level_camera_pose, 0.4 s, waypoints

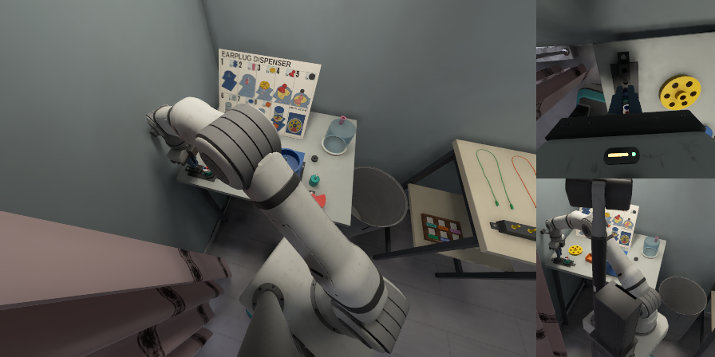R -292 590 387, 0 100 1, 27 -1 96, 8. Camera 656, 0 88 48, 100 0 0
R427648347500600501527499596008

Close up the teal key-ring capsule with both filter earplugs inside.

R436642344500600501527499596007
